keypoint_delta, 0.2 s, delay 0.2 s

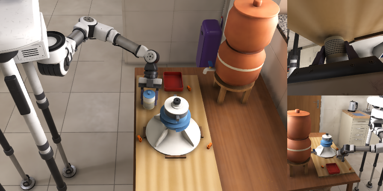R 31 1030 959, -6 75 -66, 100 1 -8, 55. Camera 1078, 0 72 70, 100 -1 0

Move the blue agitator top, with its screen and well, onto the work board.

R500506500479501502521501498
